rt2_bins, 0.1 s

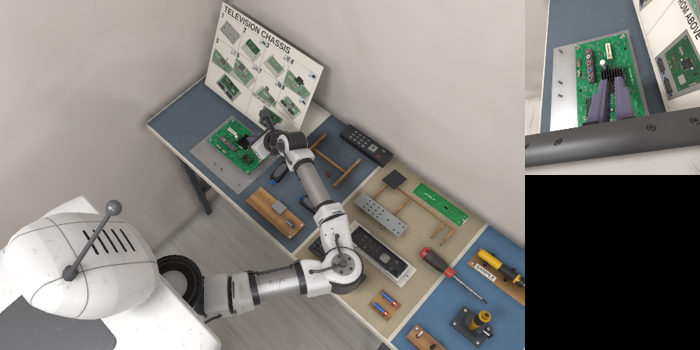R 708 275 82, 0 77 -64, 100 0 0, 8. Base. Camera 245 -395 1282, 28 41 -87, 70 -71 -10

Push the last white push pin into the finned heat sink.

0 129 130 122 128 128 128 254 128 128 128
